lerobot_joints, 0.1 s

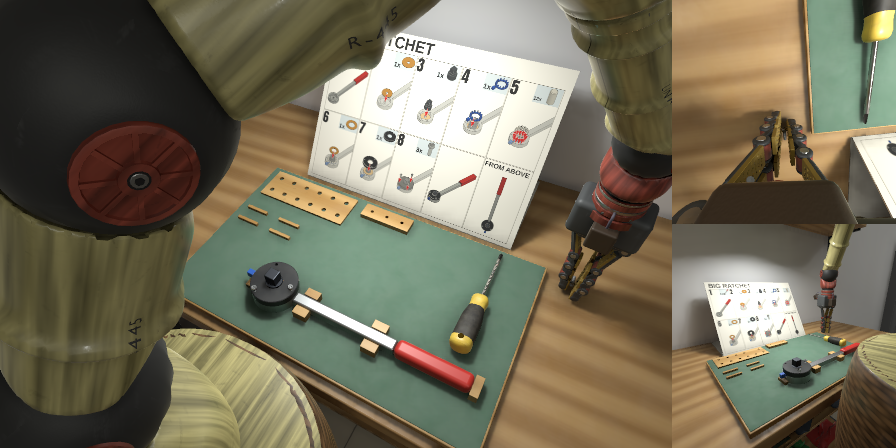R joints 34 28 33 80 0 38 153, 541 -345 27, 0 0 -100, 12 99 0, 7. Torso joints 258. Camera 18 -244 654, 56 35 -75, 47 -88 -6
{"j1.pos": 34.1, "j2.pos": 28.1, "j3.pos": 33.4, "j4.pos": 80.1, "j5.pos": -0.1, "j6.pos": 38.1, "j7.pos": 152.7, "grip.pos": 6, "t1.pos": 258.2}

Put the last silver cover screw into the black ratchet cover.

{"j1.pos": 34.6, "j2.pos": 21.2, "j3.pos": 34.1, "j4.pos": 85.8, "j5.pos": -0.3, "j6.pos": 38.8, "j7.pos": 152.4, "grip.pos": 0, "t1.pos": 258.4}
